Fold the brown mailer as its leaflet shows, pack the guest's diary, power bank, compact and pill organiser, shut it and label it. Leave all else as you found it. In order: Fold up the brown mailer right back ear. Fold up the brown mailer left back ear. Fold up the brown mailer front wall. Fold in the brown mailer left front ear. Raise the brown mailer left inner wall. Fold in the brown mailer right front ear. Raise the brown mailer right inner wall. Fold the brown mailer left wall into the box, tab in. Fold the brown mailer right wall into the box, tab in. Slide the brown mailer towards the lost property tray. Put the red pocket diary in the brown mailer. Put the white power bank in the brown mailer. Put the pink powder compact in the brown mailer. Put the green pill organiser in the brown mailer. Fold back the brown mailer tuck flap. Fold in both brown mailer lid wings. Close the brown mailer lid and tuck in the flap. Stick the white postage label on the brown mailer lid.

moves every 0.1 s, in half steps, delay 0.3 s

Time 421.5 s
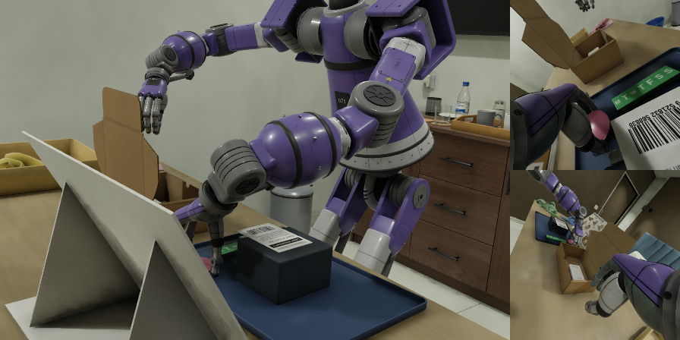C514 R440567588499597476495476403030t515525624i521569625m504569626r488570622e476512685 L481604470500600500571500429063t515493625i521417625m504414625r488418622e555538488

Lt501479497i500515498m500510499r500504499
hold
hold
Lt500478497i499514499
hold
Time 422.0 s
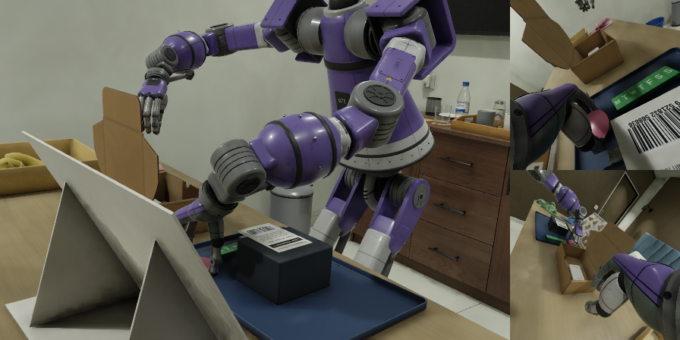C514 R440567588499597476495476403030t515525624i521569625m504569626r488570622e476512685 L481604470500600500571500429058t515489624i521417625m504414625r488420622e555538488

hold
L500466500
L499430498
L499400498e529462469
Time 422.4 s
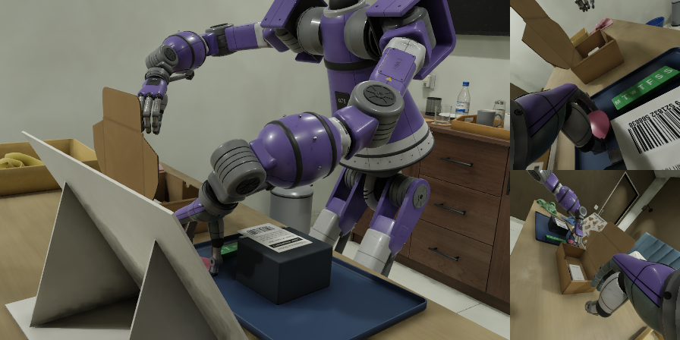C514 R440567588499597476495476403030t515525624i521569625m504569626r488570622e476512685 L481604470500600500571500429058t515490624i521418625m504415625r487421621e555538488

L503398505500498500500e530460470
L507416523500486500500e549474473
L513450542502474499500e565494478
L521480554502466499500
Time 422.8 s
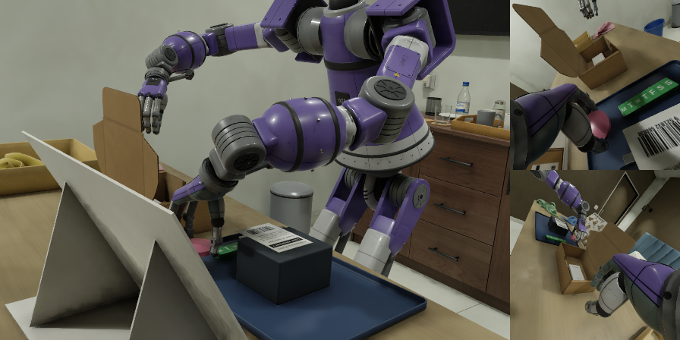C514 R440567587499597476495476403030t515525624i521569625m504569626r488570622e476512685 L481592469500600499571500429058t515490624i521418625m504416625r487421621e559534484

L522494562500464500500
L519500564501462502500
L513502565503462501500
L501500564503462501500
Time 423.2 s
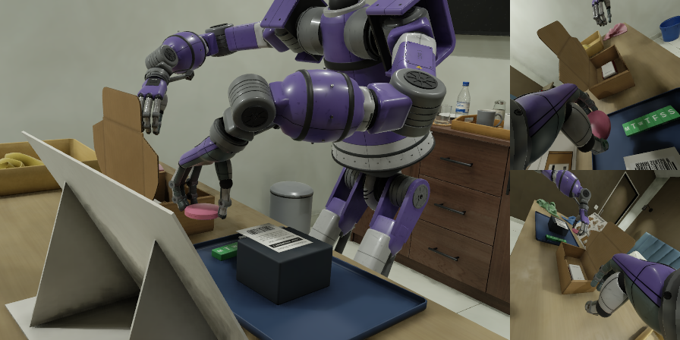C514 R440567588499597476495476403030t515525624i521569625m504569626r488570622e476512685 L483580477500600499581499441058t515490624i521418625m504416625r487421621e572531479

L488502563503462501500
L473502561502462499500
L463504562502462499500
L453502560500462500500
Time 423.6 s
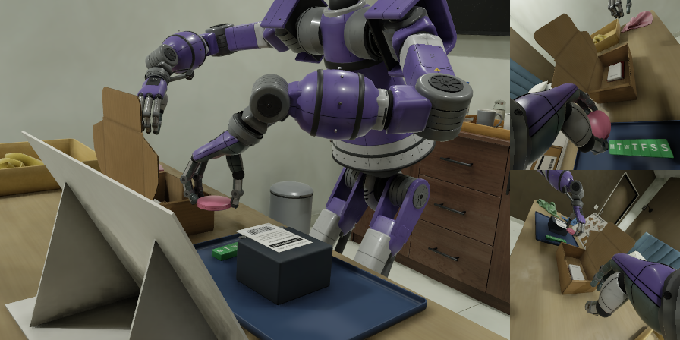C514 R440567588499597476495476403030t515525624i521569625m504569626r488570622e476512685 L486580490500600499594500465058t515490624i521418625m504416625r487421621e582532478

L450502559501462502500
L448500559499462503500
L448500559498462501500
L448502559500462500500
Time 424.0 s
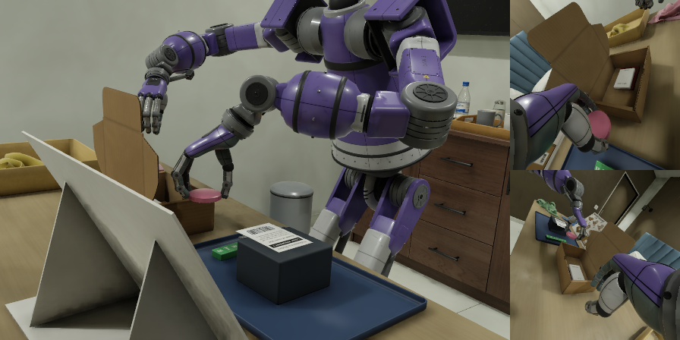C514 R440567588499597476495476403030t515525624i521569625m504569626r488570622e476512685 L479581503500600500600500492058t515490624i521418625m504416625r487421621e575537481

L451502556500462500500e426520545
L458502548500468500500e434514542
L465500538498474501500e446510536
L482502522500486500500
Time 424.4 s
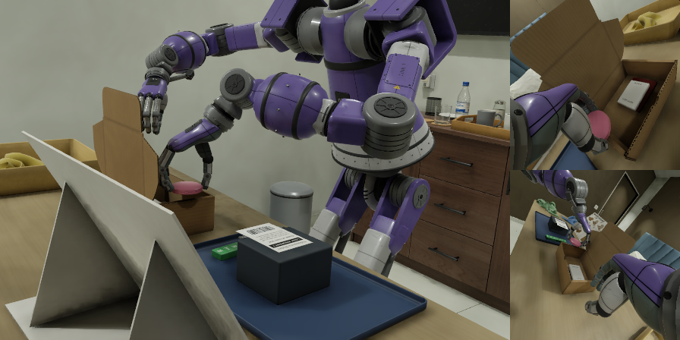C514 R440567588499597476495476403030t515525624i521569625m504569626r488570622e476512685 L468581515500600500598500519058t515490624i521418625m503416625r487421621e561544489

hold
L500500500500500500500t499477497m501508499
hold
hold
